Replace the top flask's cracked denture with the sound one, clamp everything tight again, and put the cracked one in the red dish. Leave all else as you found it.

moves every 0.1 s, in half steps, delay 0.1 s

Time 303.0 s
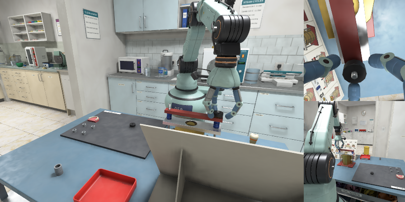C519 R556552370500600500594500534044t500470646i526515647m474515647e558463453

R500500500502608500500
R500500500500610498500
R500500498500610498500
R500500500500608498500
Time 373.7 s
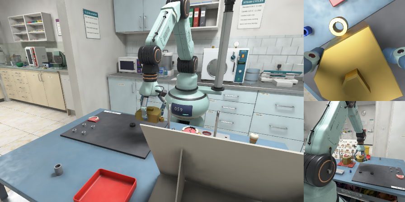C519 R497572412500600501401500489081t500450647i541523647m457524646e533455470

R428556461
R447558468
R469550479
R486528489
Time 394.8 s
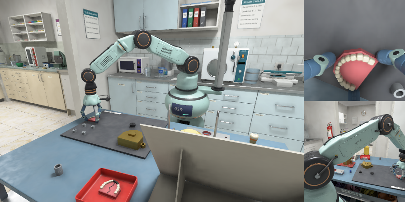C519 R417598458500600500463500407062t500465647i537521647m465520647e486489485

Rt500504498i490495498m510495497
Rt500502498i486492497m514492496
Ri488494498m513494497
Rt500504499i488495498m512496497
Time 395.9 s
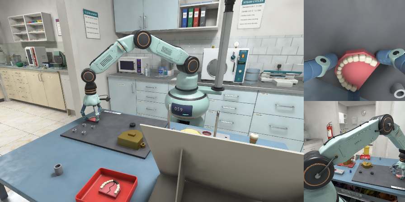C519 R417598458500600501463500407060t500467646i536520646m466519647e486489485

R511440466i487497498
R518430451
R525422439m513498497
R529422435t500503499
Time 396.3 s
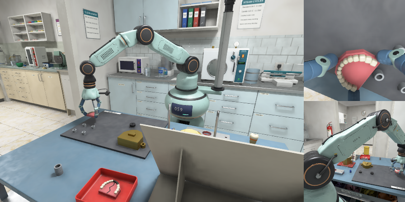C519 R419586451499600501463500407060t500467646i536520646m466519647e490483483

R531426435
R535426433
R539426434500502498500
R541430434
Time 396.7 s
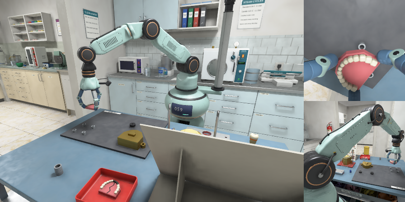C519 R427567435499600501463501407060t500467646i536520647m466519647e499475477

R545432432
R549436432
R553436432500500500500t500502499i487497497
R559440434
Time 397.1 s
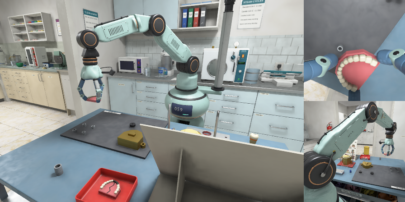C519 R437552420499600501462501408060t500467646i536520647m466519647e506472472

R561444436
R565448437t500502500i487498498
R569454439m513498497
R572456441
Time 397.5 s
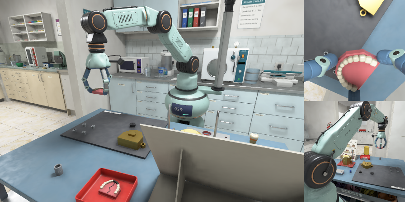C519 R449541408499600501462501408060t500467646i536520646m466519647e512470468

R578460443
R582468445500502498500
R586476447
R590484452
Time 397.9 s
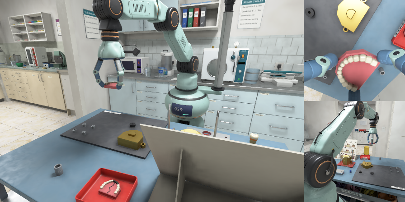C519 R467532395499600502461501408060t500467646i537521647m466519647e520468463

R596490454
R598500460
R598506464
R599516470
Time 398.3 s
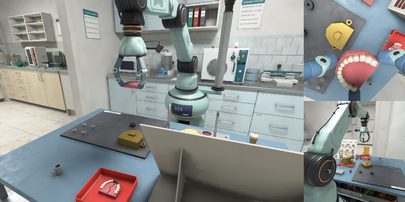C519 R488530385499600502461501408060t500467646i537521647m466519647e530464460

R599526474
R597536480
R595544486
R589552490500502498500t500501500
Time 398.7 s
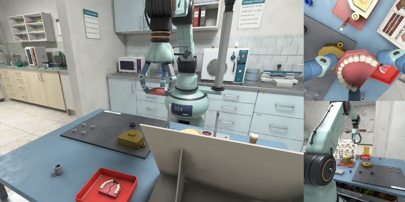C519 R510536379499600502461501408060t500467646i537521647m466519647e540461459

R584560493
R578570497
R568578501i486498497
R550578502
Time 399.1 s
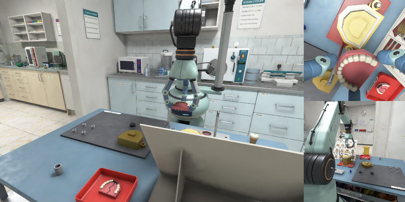C519 R529549378499600502460502408060t500467646i537521647m466519647e547460458

R532572503
R516552503
R506524502
hold
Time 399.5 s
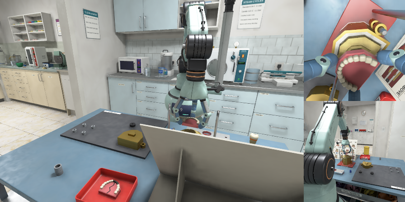C519 R536564378500600502460502408060t500467646i536521646m466520647e550463455

R500498500
hold
hold
R498516498498502500500
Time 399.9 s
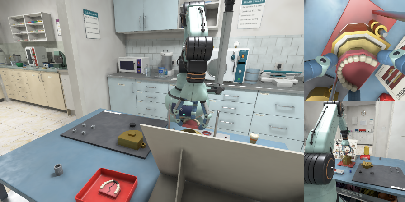C519 R537565378500600502460502408060t500467646i536521646m466520647e550463455

R496532498496504502500
R496532500
R500522500
R500518500
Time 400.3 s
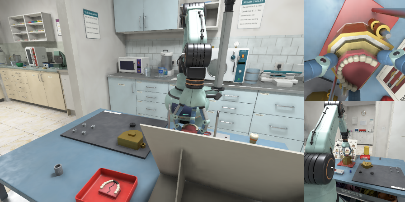C519 R536571378499600500459500409060t500467646i536521646m466520647e550464454

R500516500m513497497
hold
R500502500i490498499m510498498
R500502500500498500500t500501500i497499500m503499500
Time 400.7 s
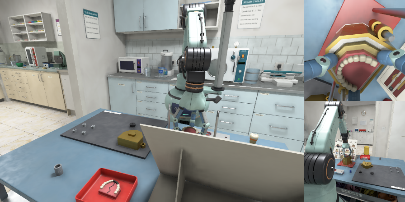C519 R536573378499600500459500409060t500467646i536521646m466519647e549466453

Rt500499500i501501500m499501500
Rt500497500i503502500m497502500
Rt500494500i504503500m496503500
Rt500490500i506504500m494504500
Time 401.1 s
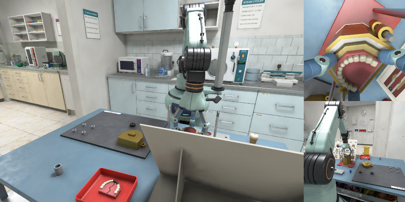C519 R536573378499600500460499409064t500465646i538522646m464520647e549465453

Ri506504500m494504500
Ri502501500m497502500
Ri497498500m501500500
R500496500i496497500m502499500
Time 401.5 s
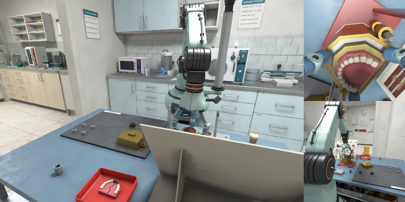C519 R536573378499600500460500409078t500456646i543525646m459524647e549466452

R500476500
R498452502500496500500t500492500i504502500m495503500
R488430506500486500500t500484500i512507500m488507500
R474416511500476500500
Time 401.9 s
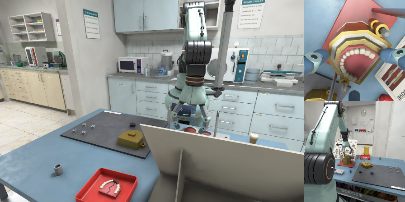C519 R536566378499600500462499407080t500452646i542524647m458524647e550463454

R457414518500470500500
R445422526502470500500
R433432531502468500500
R423446535500468500500
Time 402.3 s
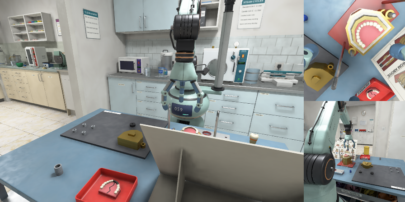C519 R525548383499600500484499401103t500440646i551530646m449530647e547456462

R414464537500470500500
R410482538502470502500
R408506540502470502500
R412526538500470502500
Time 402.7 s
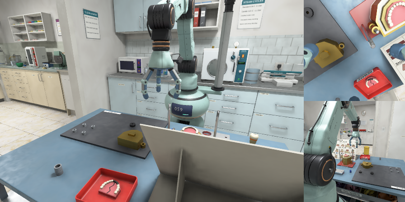C519 R506541391500600499508499400103t500440646i552530646m449530647e541454468

R419548535500470500500
R427564531502468500500
R435576527502468502500
R447584522500470502500
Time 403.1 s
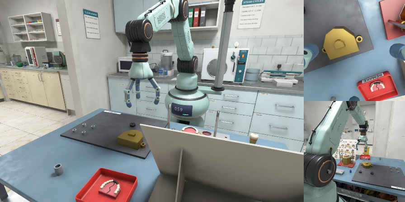C519 R489553398500600500532500405103t500440646i552530646m449530647e532457468

R459590518500470502500
R469594513500470502500
R482586507500474502500
R492568504500480502500
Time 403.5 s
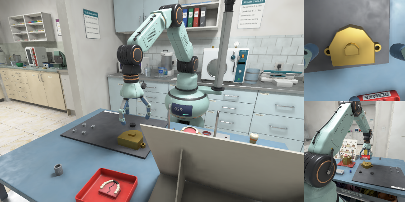C519 R480573402500600500552500415103t500440646i552530646m449530647e525464464

R498536502498488502500
hold
R500500500500500500500
R500500500
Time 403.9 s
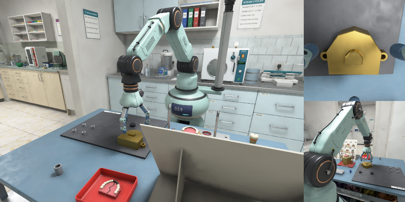C519 R480580402499600499559500419103t500440646i552530646m449530647e522468462

hold
R500504500
R500524500500502500500
R498546498502502500500
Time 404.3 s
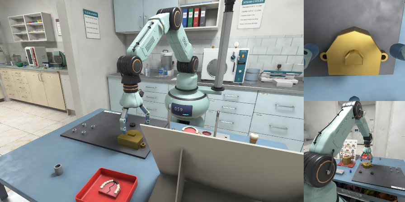C519 R480582402500600499558500419103t500440646i552530646m449530647e522469461

R498558498
R500558500
R500550500
R500540500
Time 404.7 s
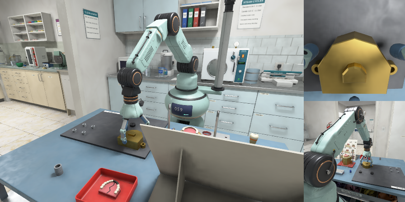C519 R480593402500600501558501418103t500440646i552530646m449530647e520474458

R500522500
hold
hold
Rt500509500i495497500m505497500
Rt500515500i489494500m510494500
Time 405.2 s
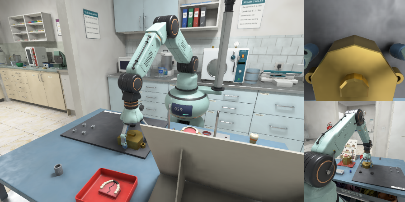C519 R479597402500600500558501418103t500440646i552530646m449530647e519477456

Rt500513500i489494500m510494500
Ri489494500m510494500
Rt500497500i495497500m504498500
Rt500507499i483490497m516491497
Rt500518497i472484493m528484493
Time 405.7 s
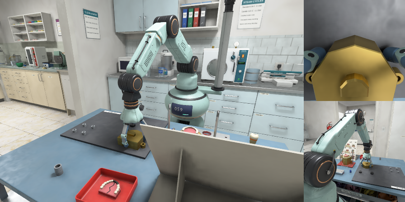C519 R480597402500600500558501418085t500449647i544525647m457525647e519477456

Rt500523496i469482491m531483491
hold
hold
R500484500
R502464502
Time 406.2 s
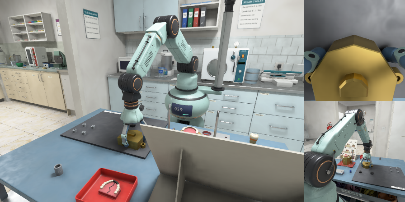C519 R480597402500600501558501418081t500450646i542524646m458524647e519477456

R514436511
R531416521
R547410526
R561414529500498500500
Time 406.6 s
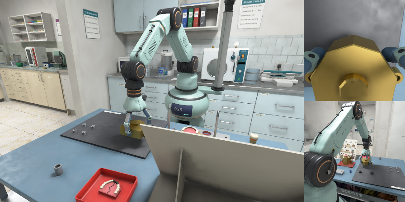C519 R484583405499600500558500418081t500450646i542523646m458524647e523468461

R571418529m529483491
R575422525
R579426515
R584430507
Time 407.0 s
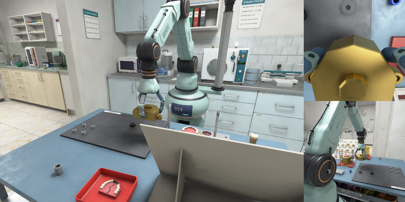C519 R499566411499600500558501419081t500450646i542523646m458523647e534453471

R588436498
R591438488
R591448476
R594458462
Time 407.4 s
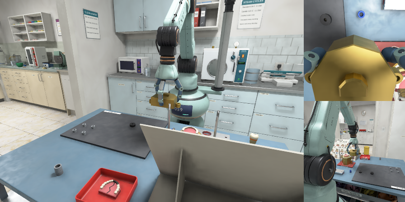C519 R518552410499600500558501419081t500450646i542523646m458523647e545445480

R588476450500498498500
R583496439
R566524441
R548548448
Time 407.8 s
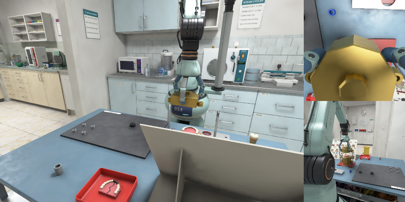C519 R537550398499600501559501419081t500450646i542524646m458523647e552446476

R527560467
R513558483
R504534494i471482491m529482491
R502510500
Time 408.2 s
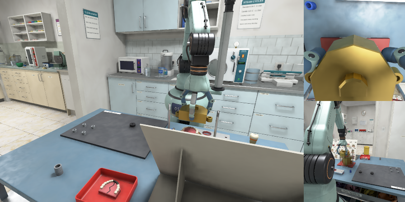C519 R543562392499600501559501419081t500450646i542524646m458523647e553452466

R500496502
hold
hold
hold
R491500480
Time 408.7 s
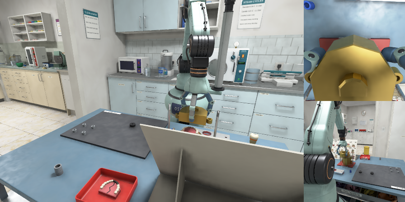C519 R543563392500600500559501419081t500450646i542523646m458523647e553453465

R482504457500500502500
R476508445500502502500
R476508443
R484510459
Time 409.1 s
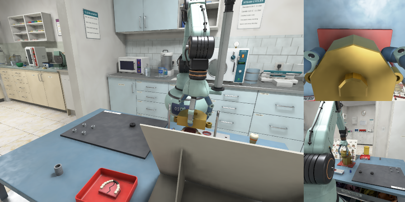C519 R540564384499600501559501419081t500450646i542523646m458523647e552458459

R491512480
R496512494498500502500
R500510500
hold
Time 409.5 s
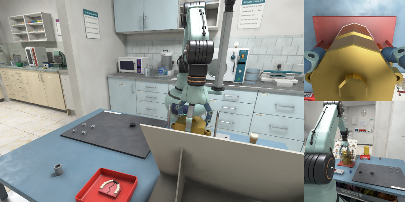C519 R537568378498600500558501419081t500450646i542523646m458523647e550464454

R500500500
hold
hold
hold
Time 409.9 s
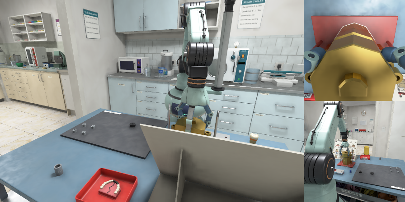C519 R537569378498600500558501419081t500450646i542523646m458523647e550464454

R500504502i471481491m528481491
R500512502
R500516500
R500514500
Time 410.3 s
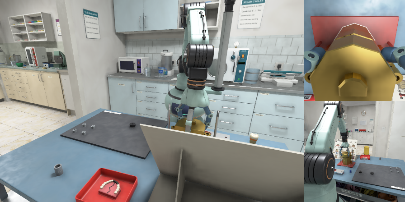C519 R537571378498600500558501419081t500450646i542523646m458522647e550464453

hold
R500502502t500517498i478486495m522486495
Rt500506499i492495499m508495499
R500500500500498500500t500499500i501500500m499501500
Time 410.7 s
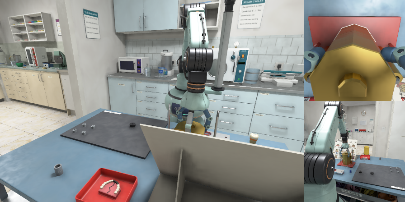C519 R537573378498600500558501419082t500449646i542523646m457522647e550465452

Rt500497500i503501500m498502500
Rt500496500i504502500m496503500
Rt500493500i507505500m494505500
Rt500496500
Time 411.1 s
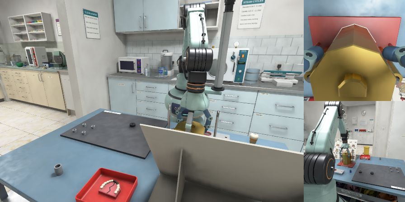C519 R537573378498600500559501419088t500446646i545524646m455524647e550466452

Rt500499500i503503500m497503500
R500500500500502500500
Rm500501500
hold
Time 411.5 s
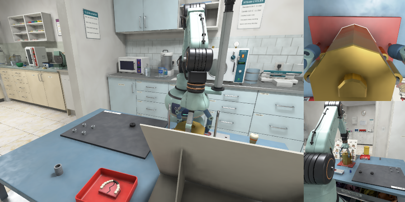C519 R537573378498600500559501419098t500442646i550528647m450528647e550466452

R500496500
R500478500
R500456500
R502444502500502500500
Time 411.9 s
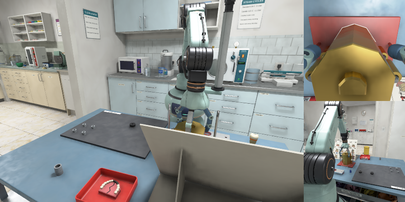C519 R537571378498600500558501419098t500443646i550528647m450528647e550465453

R504444506500506500500t500504500i496498500m504498500
R515450519500516500500t500506500i491495500m508496500
R527458531502528500500t500503500i497498500m503498500
R536472542502534500500t500507500i489494499m510494499
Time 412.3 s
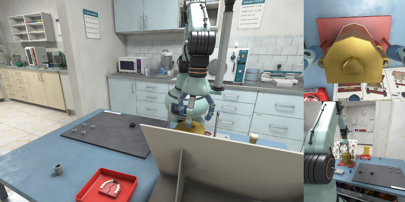C519 R539559380498600500553501415091t500446646i546526647m453527647e552459459

R544486550500534498500t500499500i502501500m499501500
R544500552500534498500t500499500
R544510552500534498500m495503500
R542520550502534500500
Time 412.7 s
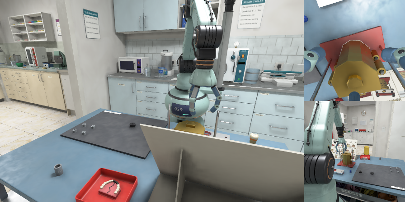C519 R547556391499600500529501404085t500448646i543525646m457525647e555451467

R542528548502536500500i501501500
R538534542500534498500
R536540542500534498500
R532546537500534498500
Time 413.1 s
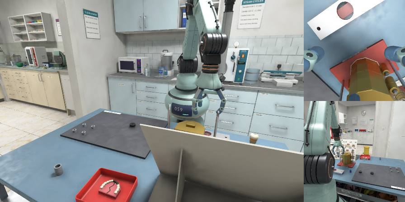C519 R557562401499600501503501400089t500447646i546526647m454527646e559448472

R531552533500534498500
R525556529500534500500
R521558525500534500500
R517558519500532498500
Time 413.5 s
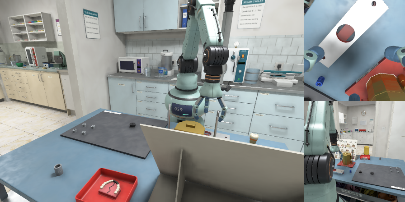C519 R563573409499600501476501403090t500447646i546526647m454527646e561449471

R509552512500528498500
R504532506500516500500
R502510502
hold
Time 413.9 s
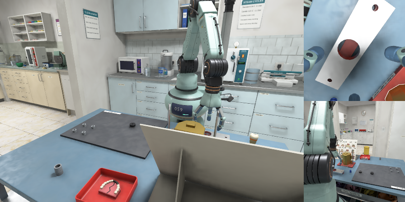C519 R566584412500600501457501410090t500447646i546526647m454527646e562452466

hold
hold
hold
R500520500
R500542500498500500500
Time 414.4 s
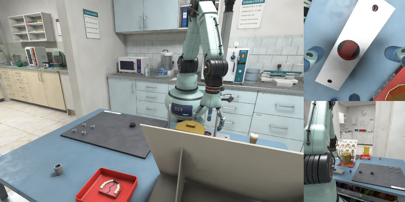C519 R566584412500600501458501409090t500447646i546526647m454527646e562452466

R500552498
R498554498
R498544500
R500532500
